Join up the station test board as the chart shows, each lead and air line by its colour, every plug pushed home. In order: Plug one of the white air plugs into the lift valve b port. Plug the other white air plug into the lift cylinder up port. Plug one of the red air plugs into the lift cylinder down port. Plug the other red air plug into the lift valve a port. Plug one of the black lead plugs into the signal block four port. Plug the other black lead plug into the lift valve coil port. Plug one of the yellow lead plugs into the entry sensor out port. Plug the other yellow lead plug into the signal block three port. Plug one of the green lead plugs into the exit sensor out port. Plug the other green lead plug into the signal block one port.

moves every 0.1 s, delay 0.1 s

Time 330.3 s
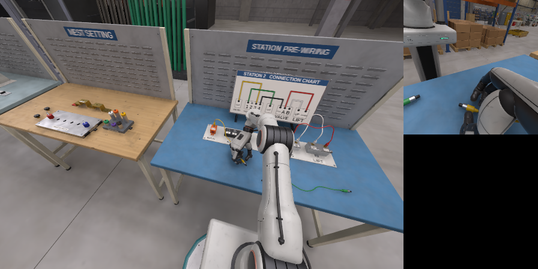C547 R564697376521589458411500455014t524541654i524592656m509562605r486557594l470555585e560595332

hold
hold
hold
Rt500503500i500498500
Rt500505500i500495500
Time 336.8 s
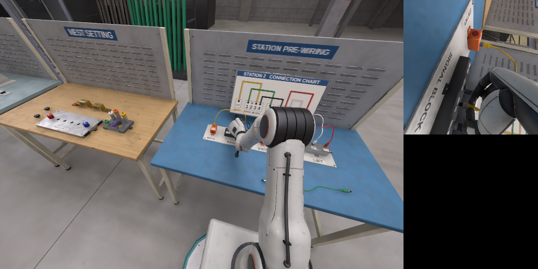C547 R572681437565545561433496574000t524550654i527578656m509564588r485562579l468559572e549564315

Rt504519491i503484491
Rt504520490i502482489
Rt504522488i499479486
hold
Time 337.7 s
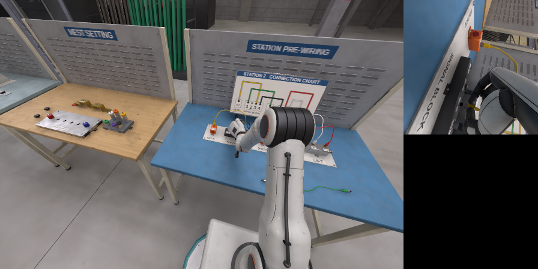C547 R572681436565545562433496574000t523551654i527578656m509564588r485562579l468559572e549564315

R501501497504500500500
R501502496505500501500
R501504497
R501505498
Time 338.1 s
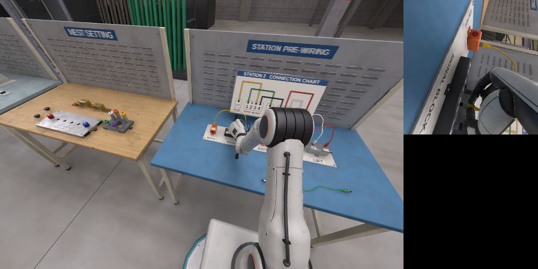C547 R572681436564542564433492573000t523551654i527578656m509564588r485562579l468559572e550565316

R501506497
R501507497
R501509497
R501510496
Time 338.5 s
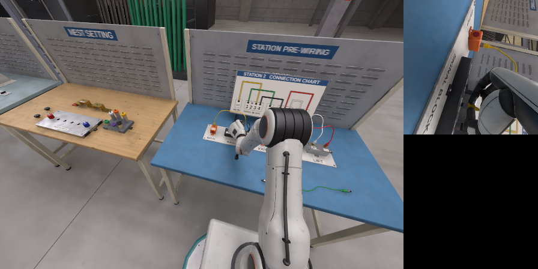C546 R572682436564542564432492573000t523551654i527579656m509564588r485562579l468559572e550566317

R501511496
R502510497
hold
hold
hold
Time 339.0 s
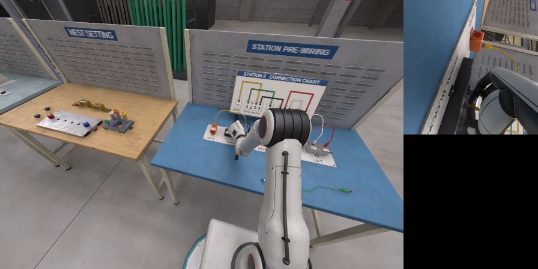C546 R572684436564542564432492573000t522551654i527579657m509564588r485562579l468559572e550567318

R501502499
R501498501
R501497501t507522489
hold
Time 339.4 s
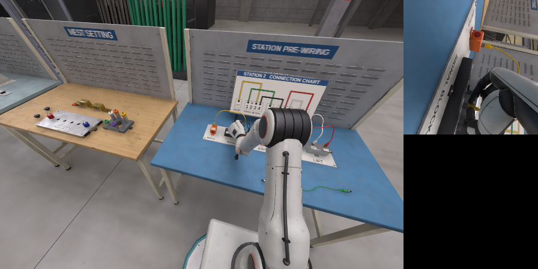C546 R572683436564543563433492574000t523551654i527578656m509564588r485562579l468559572e550566317

hold
Rt504517492i502484491
Rt502506497i501494497
Rt500499500i501500500l500500501
Rt500499500i500501500l500500501
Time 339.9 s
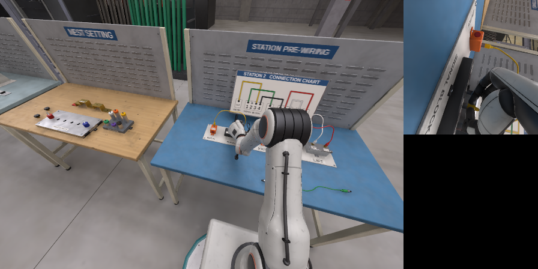C547 R572683436564543563433493573000t523550654i526578656m509564588r485562579l468559572e550566317

R501499500t500499500i500502500l501500500
Rt500498500i500502500l501500500
Rt501495500i500507500m500499503r500499502l501499501
Rt501489502i498512499m500499508r501497507l500500504
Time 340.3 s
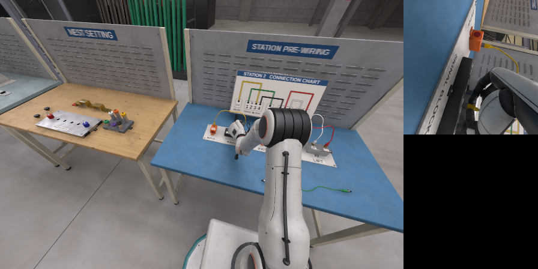C547 R572683436564543564433492573004t523547654i527581657m509564589r485562579l468559572e550566317

Rt501491500i498509500m500497510r500498505l501498505
Rt500498499m499499510r500498508l502497508
Rt500502499m499500508r500500505l501498505
Rr500501505l500501504
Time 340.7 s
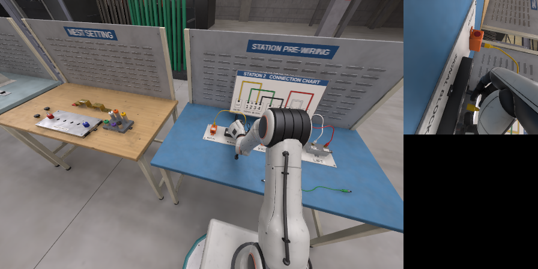C547 R572683436564543564433492573016t524539654i525592657m509561601r486558588l469556580e550566317

R499498498m500501503r500500503l500500502
R496496494t500501500l501500502
R491492489m500500501r500499502
R484485483r500499502l501499502
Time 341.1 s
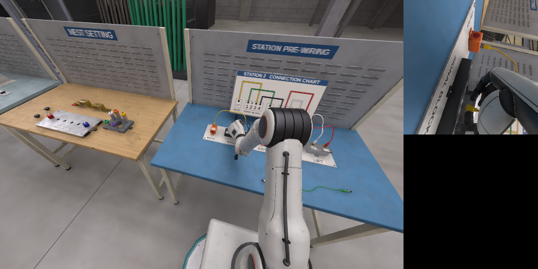C547 R571682434564543564433492573015t524541654i525592657m509562605r486559592l469556583e549566316

R477478477
R473468472500501500500r500499501
R472461468
R481464464500500505500
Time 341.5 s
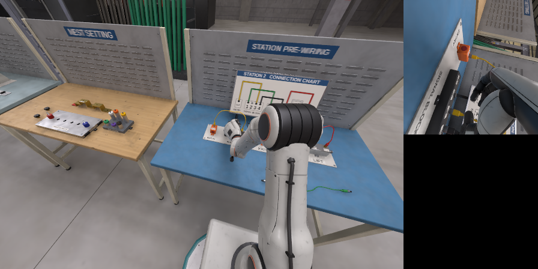C547 R561671424564542564433492573014t524541654i525592657m509562605r486557594l470555584e544557308

R494474460500500511500
R512487457499501517500
R525498457498501522500
R533504456497502525500
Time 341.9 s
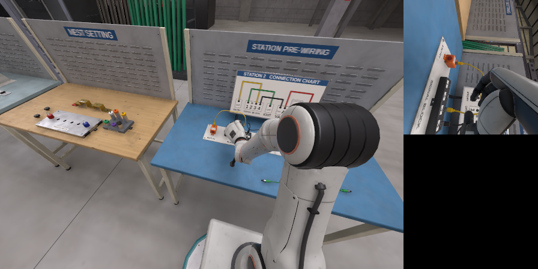C546 R559663407555554564435479573014t524541654i525592657m509562605r486557594l470555584e545544290

R534505453496504527500
R534506452494506528500
R534506453493507528500
R535506452492509528500
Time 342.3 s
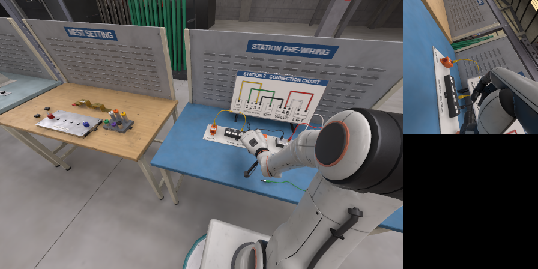C546 R572666387532575557452461578014t524541654i525592657m509562605r486557594l470555584e553540278

R535507452491510528500
R534507453490510527500
R535507454489511526500
R535507454487512526500
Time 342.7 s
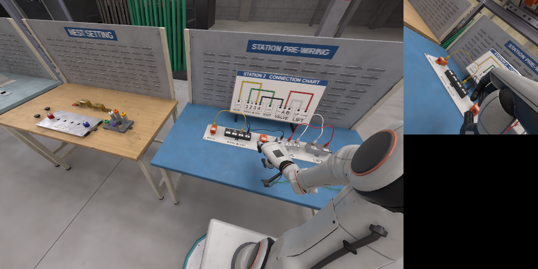C546 R584670366505589545480456588014t524541654i525592657m509562605r486557594l470555584e559538270

R534509454485512526500
R531514459483511525500
R527519467482508523500
R519528481481504520500
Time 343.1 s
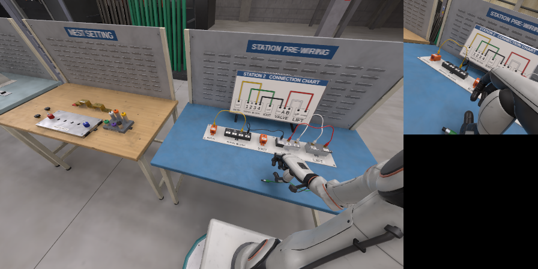C546 R596675348476593529510473596014t524541654i525592657m509562605r486557594l470555584e566539266

R510534494482500517500
R504528501486498512500
R502517501491498506500
R501507500495499501500
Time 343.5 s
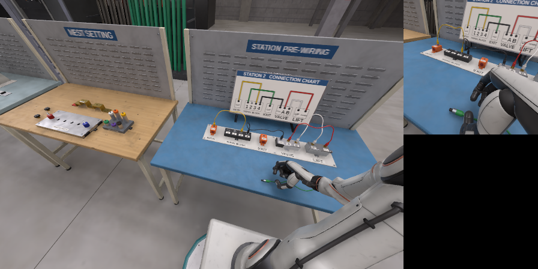C546 R598687344454588509513497599014t524541654i525592657m509562605r486557594l470555584e581546273

hold
hold
hold
hold
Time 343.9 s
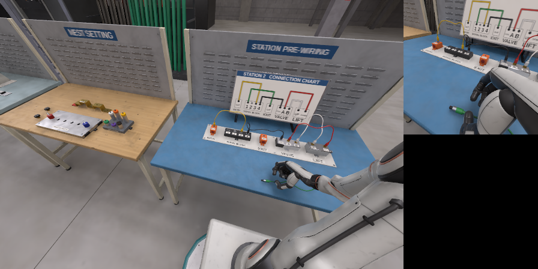C546 R599688344454589506513500599014t524541654i525592657m509562605r486557594l470555584e582548275

hold
R499499500
R498499501
hold
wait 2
